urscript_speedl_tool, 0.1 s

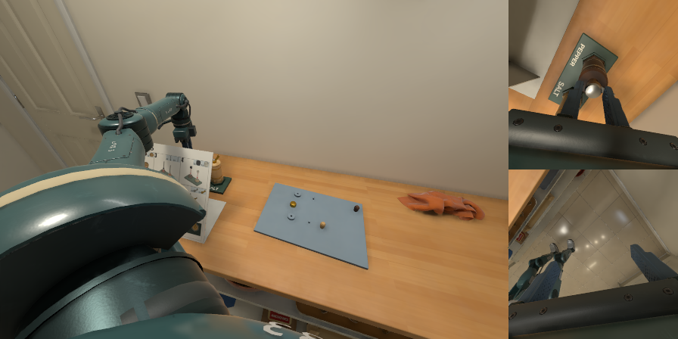R 636 189 -239, 0 100 0, 68 0 -73, 110. L -277 412 672, 0 100 0, -6 0 100, 31. Base. Head 47 37. Camera 1443, 0 60 80, 100 0 0

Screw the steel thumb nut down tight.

speedl(in_tool([0.000, 0.000, 0.000, 0.00, 0.00, 0.00]), a=5) # right
rq_move(0) # right
speedl(in_tool([-0.001, 0.000, 0.000, -0.03, 0.08, -1.99]), a=5) # left
rq_move(183) # left
set_base([0.000, 0.000, 0.00])
set_head([0.00, 0.00])
